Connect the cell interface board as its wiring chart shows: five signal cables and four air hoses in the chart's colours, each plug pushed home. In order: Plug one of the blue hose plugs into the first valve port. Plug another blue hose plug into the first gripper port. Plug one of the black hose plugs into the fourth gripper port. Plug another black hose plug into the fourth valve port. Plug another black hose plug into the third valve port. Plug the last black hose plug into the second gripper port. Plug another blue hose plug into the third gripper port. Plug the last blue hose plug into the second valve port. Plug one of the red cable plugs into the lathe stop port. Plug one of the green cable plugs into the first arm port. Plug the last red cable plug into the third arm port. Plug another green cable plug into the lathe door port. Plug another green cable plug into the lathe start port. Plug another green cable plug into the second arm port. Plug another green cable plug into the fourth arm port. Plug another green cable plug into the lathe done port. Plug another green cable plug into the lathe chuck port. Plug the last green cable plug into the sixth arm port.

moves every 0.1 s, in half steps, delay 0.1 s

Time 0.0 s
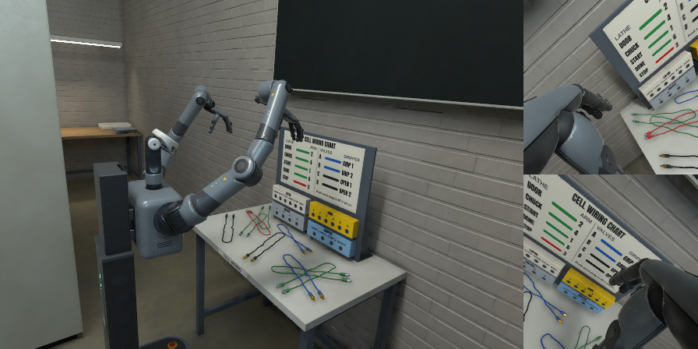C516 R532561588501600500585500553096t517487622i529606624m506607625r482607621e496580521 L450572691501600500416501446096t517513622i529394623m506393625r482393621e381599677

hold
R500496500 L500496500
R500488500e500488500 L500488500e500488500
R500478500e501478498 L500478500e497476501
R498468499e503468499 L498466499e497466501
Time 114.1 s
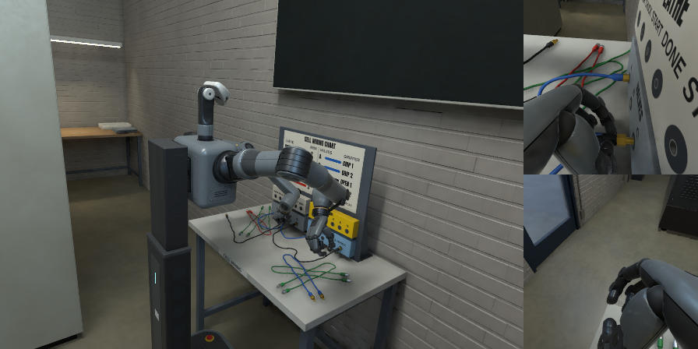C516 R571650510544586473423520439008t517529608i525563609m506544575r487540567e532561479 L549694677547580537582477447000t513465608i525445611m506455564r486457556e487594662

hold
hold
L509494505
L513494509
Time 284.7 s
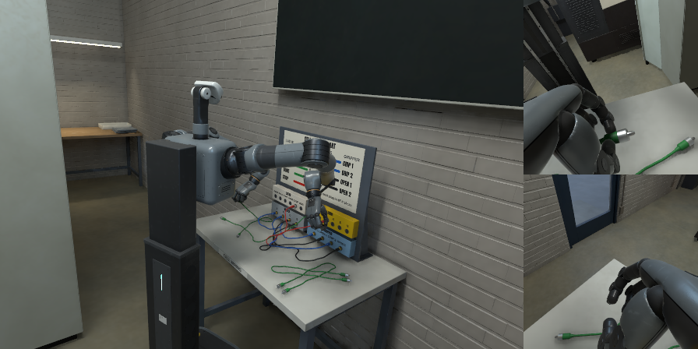C516 R579649564550586489449519416008t517529608i525564609m506544575r487540566e554561521 L482667677481596521568497573000t515465607i525444610m506455564r487458557e436580684

L518480520499556502500e533470481
L524480520502556501500t506483491i499517487m500500499r500499499
L529482520502556501500t506482490i499519486
L534484517500556500500t506483491i499517487
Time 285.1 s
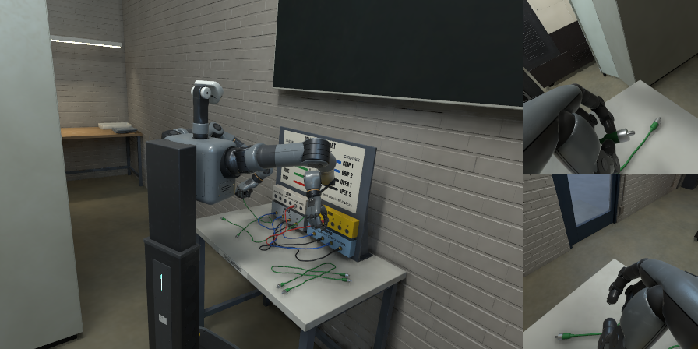C516 R579649564550586489449519416008t517529608i525564609m506544575r487540566e554560521 L487662681492596527592497538000t516465607i525444609m506455564r486457556e443574680

L536484518500554500500t505487494i499514490m500500499
L536482518500554500500
L536482518502556501500t505489495i499512492
L537484516502556501500
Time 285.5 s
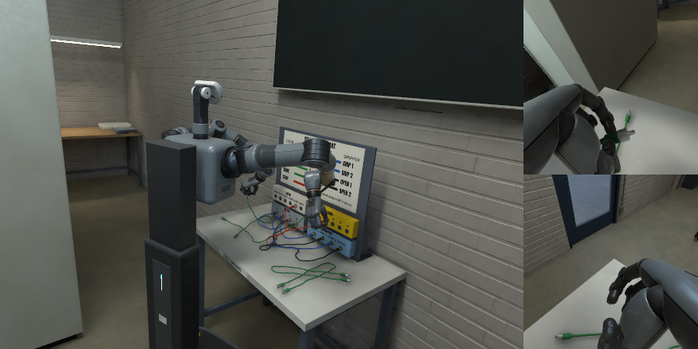C516 R580649564550586489449519416008t517529608i525564609m506544575r487540566e554561521 L495659685503596528600497497000t516465607i525444609m506455563r486457556e447569677

L538486519500554500500t505487494i499514490
L539488521500552500500t505486493i499515489
L541496522501550498500m500500501
L546510526501546498500t505484492i499517488
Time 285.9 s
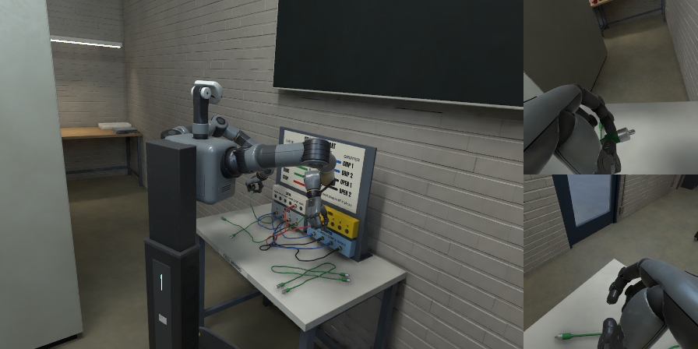C516 R580649563550586489449519416008t517529608i525564609m506544575r487540566e554561521 L504656689514596525591498458000t516465607i525444609m506455563r486457556e449564674

L545528528500536500500t505482490i499518486
L541544527500518500500t505481490i498519486
L534548524501506498500
L525544518
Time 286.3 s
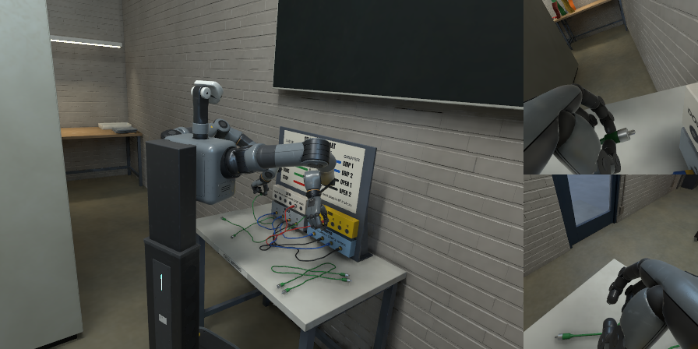C516 R579649563550586489449519416008t517529608i525564609m506544575r487540566e554561521 L514663695519596522579498439000t516465607i525444610m506455564r486457556e452568673

L517530513
L507514505
Lt506483491i499518486
Lt505487494i499514490m500500499
